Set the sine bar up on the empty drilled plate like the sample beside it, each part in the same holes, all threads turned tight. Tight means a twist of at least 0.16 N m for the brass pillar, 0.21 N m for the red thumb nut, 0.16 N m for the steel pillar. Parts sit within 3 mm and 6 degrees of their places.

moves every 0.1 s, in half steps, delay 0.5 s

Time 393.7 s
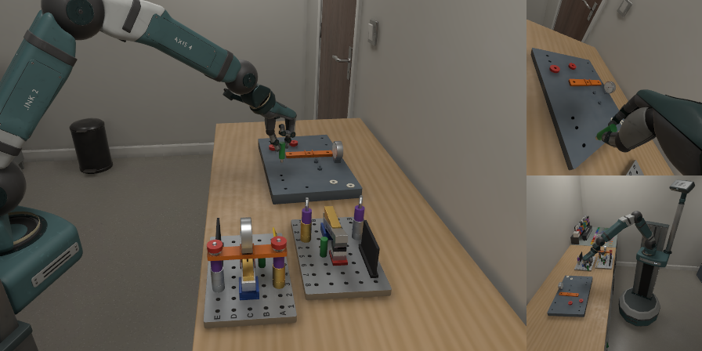C528 R513609496504600503586495552002t515534624i516560625m507544563e421518436

B500500420
B500500425
B500500429
B500500435
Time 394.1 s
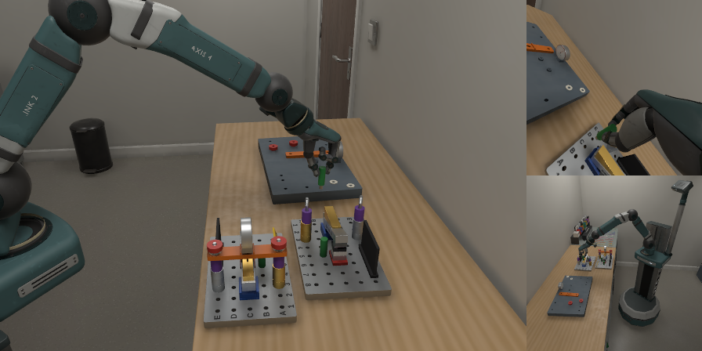C528 R534609458505600501596495529002t515534624i516560625m507544563e429518422

B500500440
B500500447
R500500500 B500500454
B500500463
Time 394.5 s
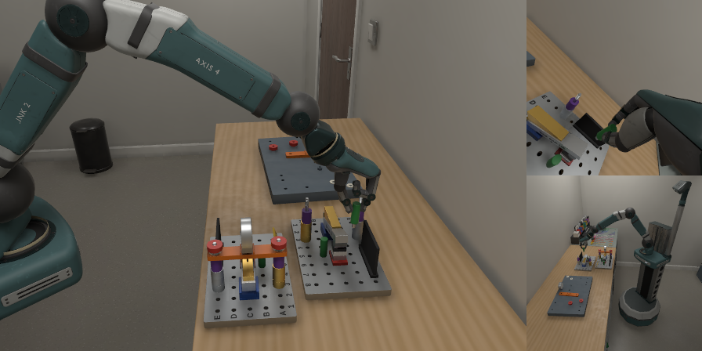C528 R544609418505600500600495506002t515534624i516560625m507544563e434518408

B500500471
R501500502 B500500479
B500500487
R499498503
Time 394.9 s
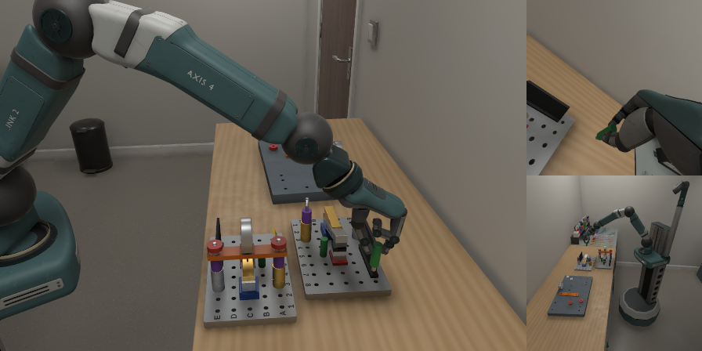C528 R545609387505600500599495488002t515534624i516560625m507544563e435518397

hold
hold
hold
R498504511500498500500
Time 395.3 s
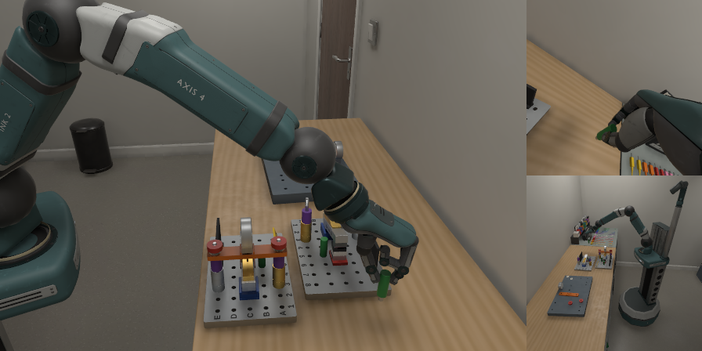C528 R544609372505600499598495479002t515534624i516560625m507544563e435518391

R497506527500496500500
R495512544500492500500
R494516560500490500500
R492520577500486500500
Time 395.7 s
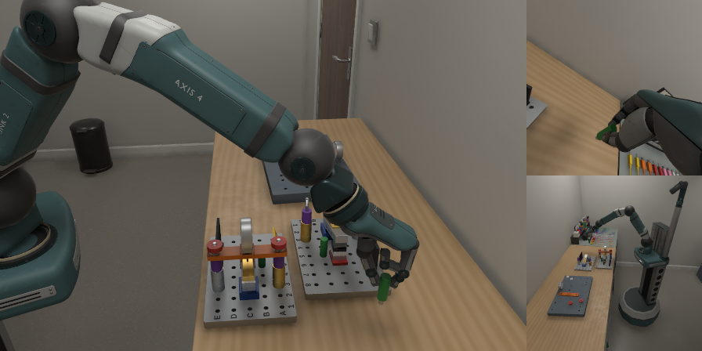C528 R543609371505600499597495478002t515534624i516560625m507544563e435518391

R490524589500484500500
R489526593499484498500
R490526597501484497500
R490530595502484499500
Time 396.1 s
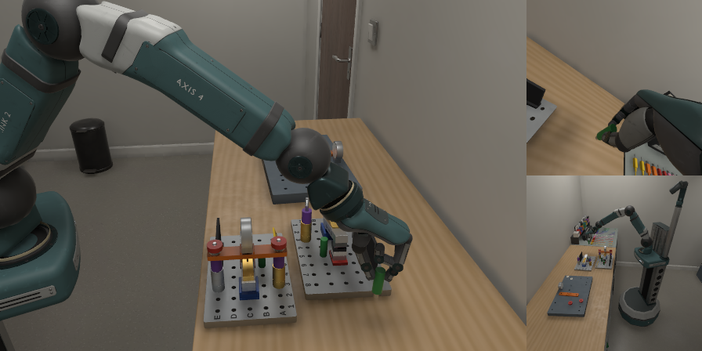C528 R543611377505600499598495482002t515534624i516560625m507544563e435517392

R489534593500484500500
R490536578500486500500
R492538560500488500500
R496538536
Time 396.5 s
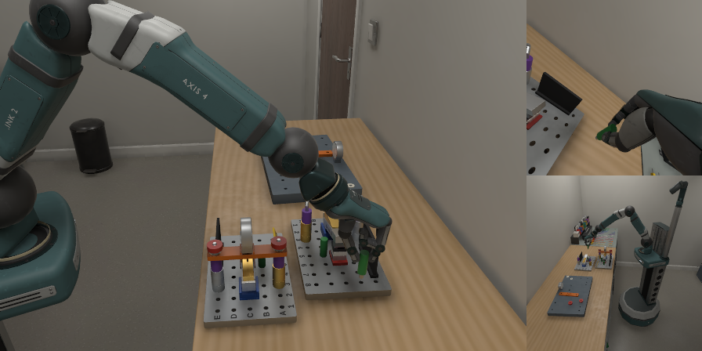C528 R541616395506600500600494493002t515534624i516560625m507544563e435517398

R500536517
R500526506
R501514502
hold
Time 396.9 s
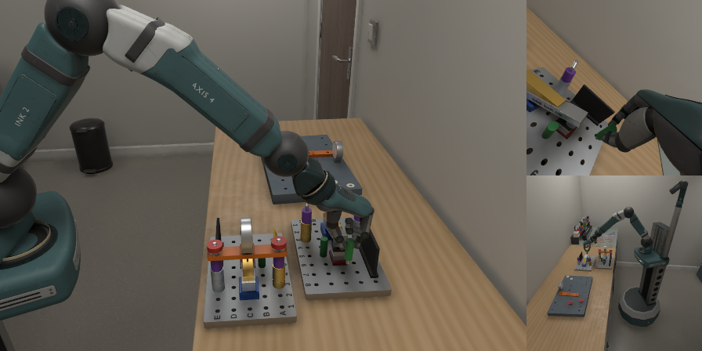C528 R539623412506600500600494504002t515534624i516560625m507544563e437518403

R500502500
hold
hold
hold
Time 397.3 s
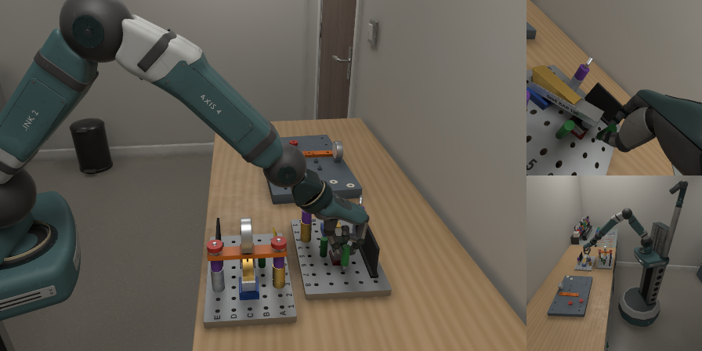C528 R538630416506600501600494506002t515534624i516560625m507544563e440521405

R500502500
R498506501
R497510499
R499510498
R500508500
hold
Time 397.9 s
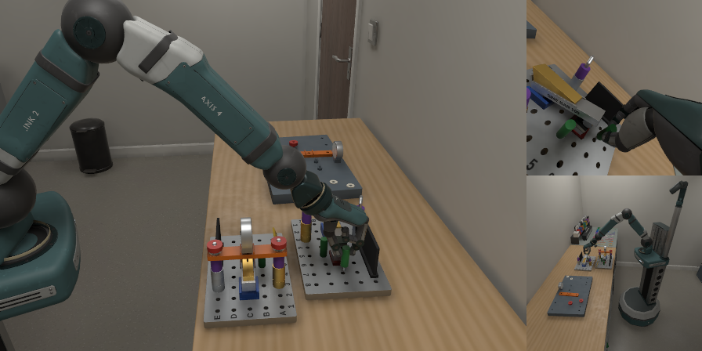C528 R538630416506600501600494506002t515534624i516560625m507544563e441521405

R500504500
hold
R500504500
hold
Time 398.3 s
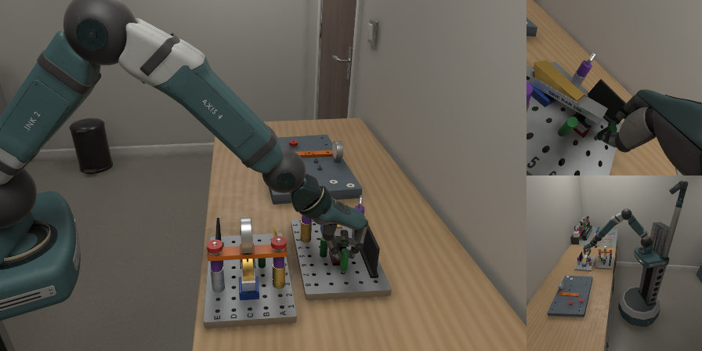C528 R538632415506600501600494506002t515534624i516560625m507544563e441522405

R500504500
R500508500
R500510500
R500510500
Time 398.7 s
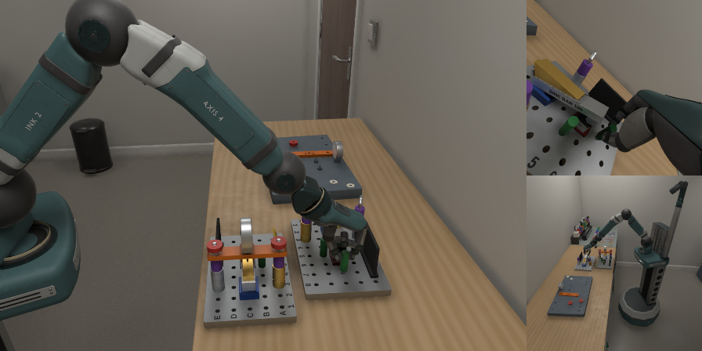C528 R538633416506600501600494506002t515534624i516560625m507544563e442522405

R500508500
hold
hold
Rt501507498i501492497
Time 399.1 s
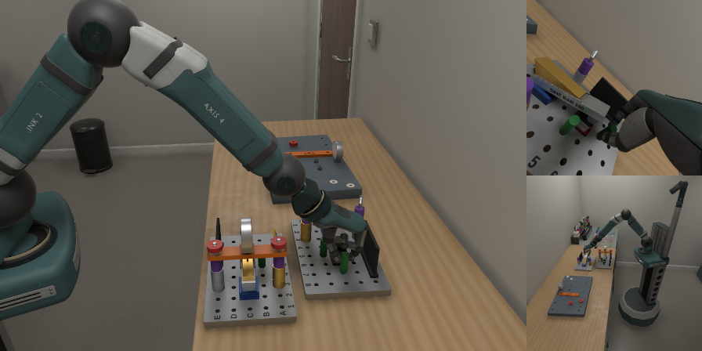C528 R538634416506600501600494506002t515534624i516560625m507544563e442523405

Rt500499500i500499500
Rt500498500i500502500
R500502500t500497500i500504500
Rt500496500i500505500
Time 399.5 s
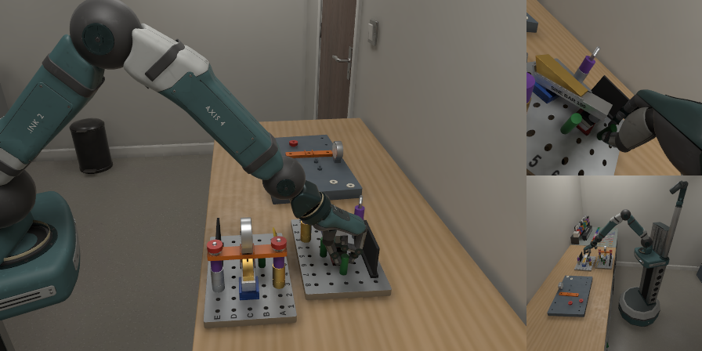C528 R538635416506600501600494506002t515534624i516560625m507544563e443523405

hold
Rm500499503
Rm500499507
R500494500
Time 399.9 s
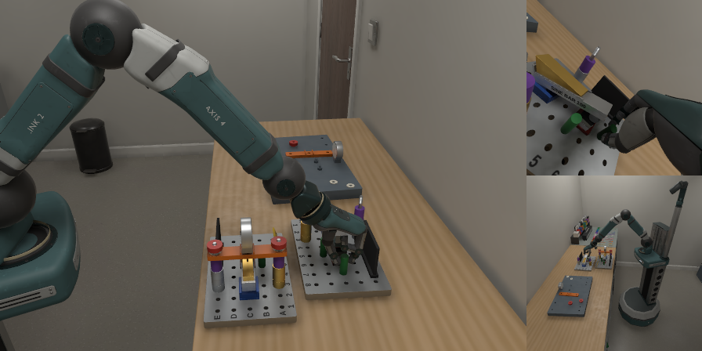C528 R538636416506600501600494506006t515532624i516561626m507544563e443523405

R500486500m500500503
R500480500m499500502
R500478500m499500502
R500478500
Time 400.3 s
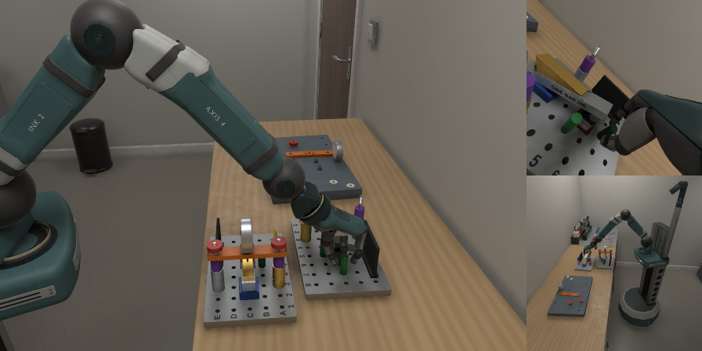C528 R538636416506600501600494506011t515529624i515566626m507543565e443524405

R500478500m500500502
R500478500m500500502
R500478500m500500502
R500478500m500501502
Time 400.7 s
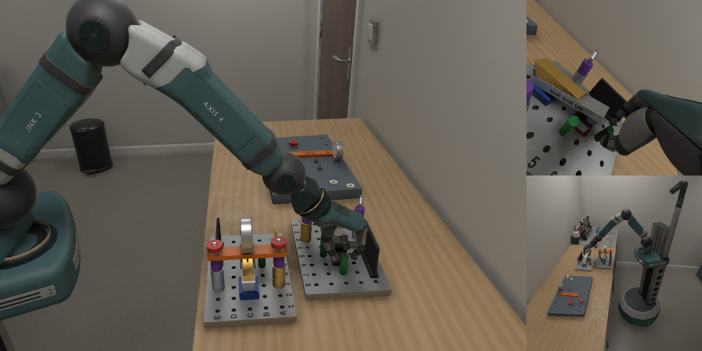C528 R538633416506600501600494506011t515528624i516566626m506543570e442522405

R500478500
R500478500
R500480500
R500486500
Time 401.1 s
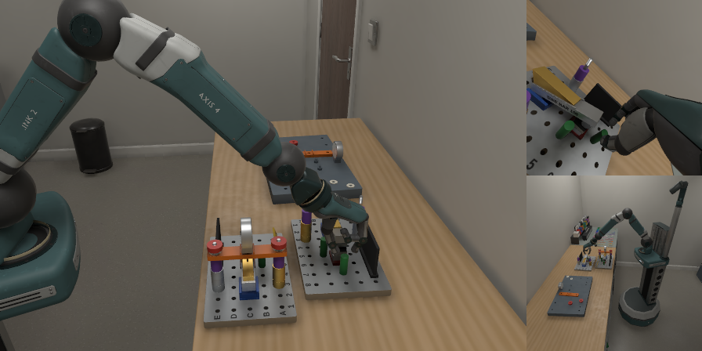C528 R538628416506600501600494506011t515528624i516566626m506543573e440520405

hold
hold
R500500500
hold
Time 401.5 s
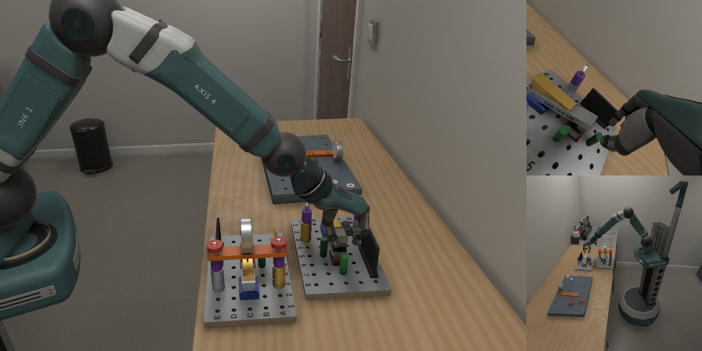C528 R538623416506600501600494506011t515528624i516566626m506543574e437519405

Rt500498500i500502500
Rt500490502i499512502
Rt500476502i499525501
Rt500467499i500533498
Rt500470497i500527496
Ri501515497
hold
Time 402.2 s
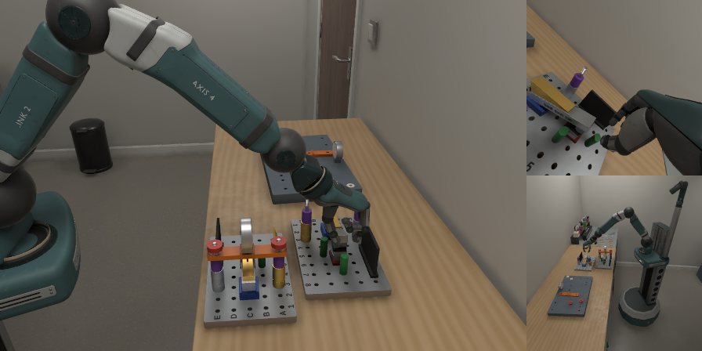C528 R538622416506600501600494506012t515528624i516566626m506543574e436518405

hold
hold
R501484502t500511501i500489501
R500468506500498500500
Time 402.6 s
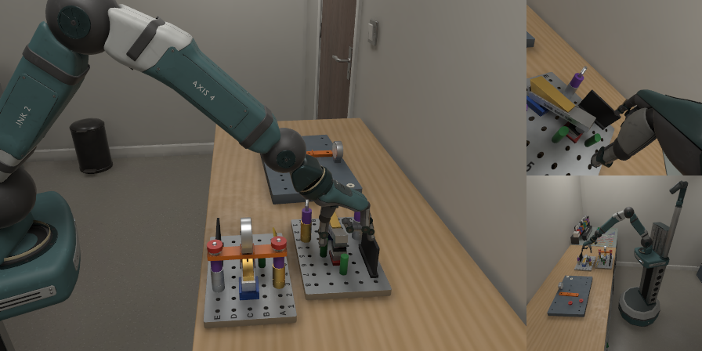C528 R538622416506600501600494506061t515496625i515600625m506544574e436518405

R500450523496492499500t500513500i499487500
R498444541493484498500t500510495i500487489
R499454562489476500500t500512488i500486484
R499472575487472498500t500512484i501489485
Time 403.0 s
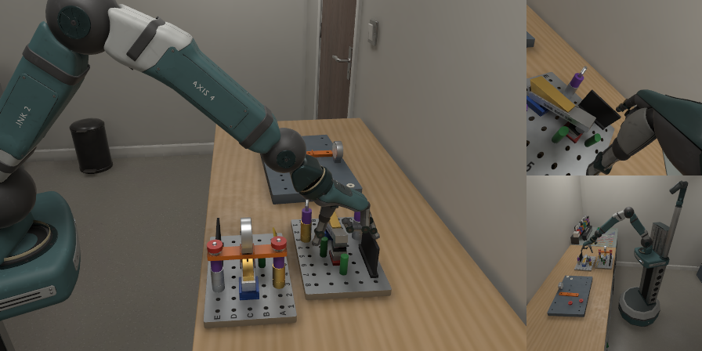C528 R538622416506600501600494506071t515489623i516605624m506544574e436518405

R501490580487470498500t501510487i501491492
R499498581488470496500i500497498
R498504582488470496500i500497499
R498506582488468496500t500501499
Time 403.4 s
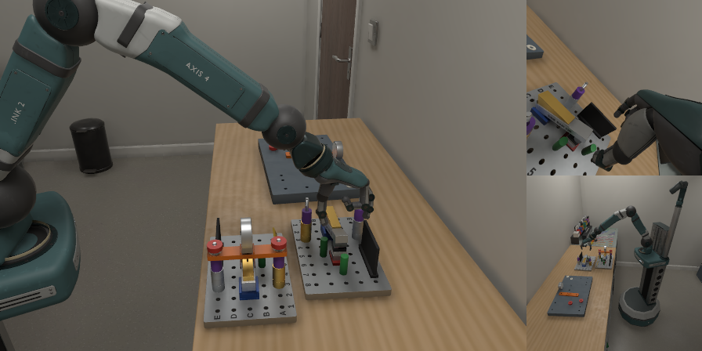C528 R538612421507600498599493514043t515506622i515584619m506544574e432515406

R497508580487470494500t500503499i501497499m500500499
R498508577487470494500t500503500i500499500m500500501
R497508580489470493500i500497500m500500499
R497510580488470491500i500500501m500500501
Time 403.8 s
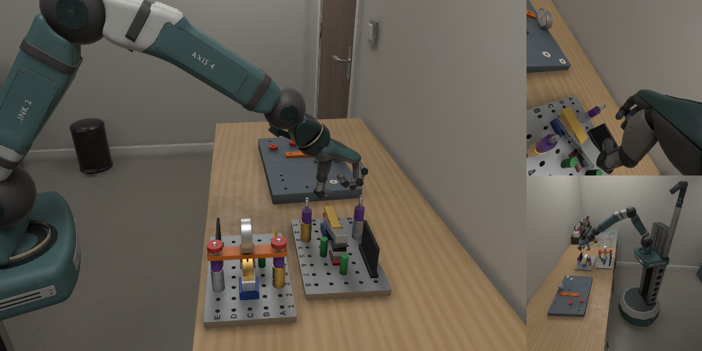C528 R538610437510599490593494536026t516518607i516574608m506544574e432515411

R496508578488472491500t500502499i500497499m500500499
R496508576490472491500t500501500i500501500m500500501
R496508578490472489500
R496510578490472489500t500499500
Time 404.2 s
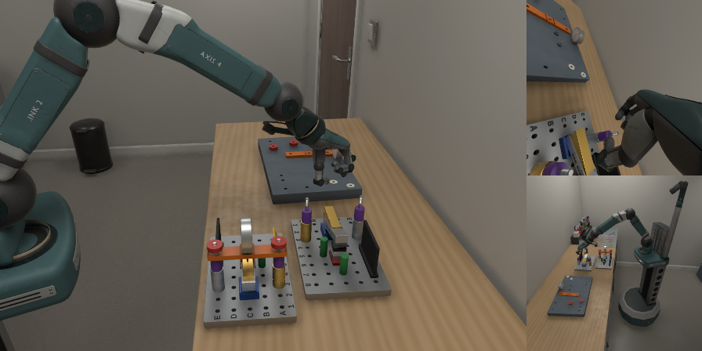C528 R538611453517597483582495557022t516520606i517572607m506544574e434518417

R496508578491474488500
R496508578491474488500
R496508578491474488500
R494510579491476488500
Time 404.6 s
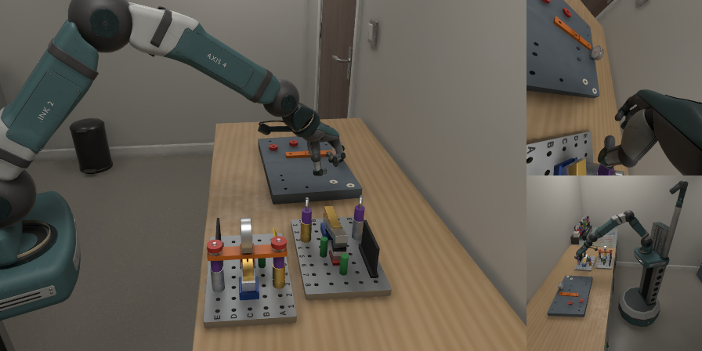C528 R538613469527594480568496573020t516522606i517571607m506544574e436521423

R495510580493476488500
R497510580493476486500
R497510580495476485500
R495510580495478485500
